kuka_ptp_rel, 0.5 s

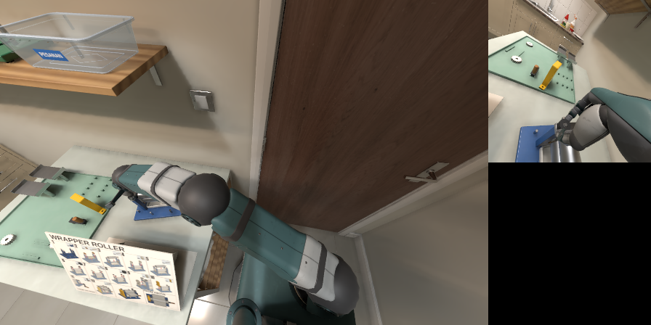R joints -77 55 65 23 8, 207 728 160, -8 3 -100, 34 94 0, 10, tips 18 30 124, 16 65 126, 6 45 63. Torso joints 660. Base. Camera 12 189 803, 59 13 -80, 21 -98 0

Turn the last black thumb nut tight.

PTP_REL {A1 -0.23, A2 0.45, A3 -1.09, A4 1.05, A5 -5.68}
GRIP(18.6)
SET_thumb({thumb_x -1.2, thumb_y -5.9, thumb_z 0.2})
SET_index({index_x -0.6, index_y 6.3, index_z -0.2})
SET_middle({middle_x 0.0, middle_y 0.4, middle_z 7.1})
SET_base({forward 0.1, left 0.0, turn_left -0.05})
